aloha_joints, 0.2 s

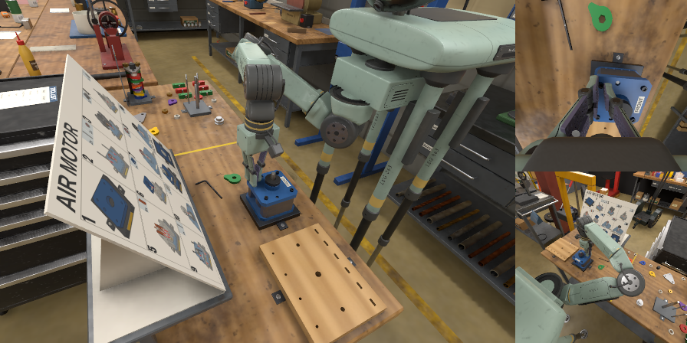R joints 61 112 -66 126 -58 95 -23, 556 55 80, 0 0 -100, -100 -8 0, 8. Torso joints 613. Base. Camera 812 504 524, -39 -66 -64, -89 46 7
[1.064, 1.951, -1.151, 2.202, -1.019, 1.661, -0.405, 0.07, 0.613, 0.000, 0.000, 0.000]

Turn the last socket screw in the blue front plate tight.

[1.063, 1.965, -1.165, 2.188, -1.014, 1.650, 0.116, 0.04, 0.613, 0.000, 0.000, 0.000]
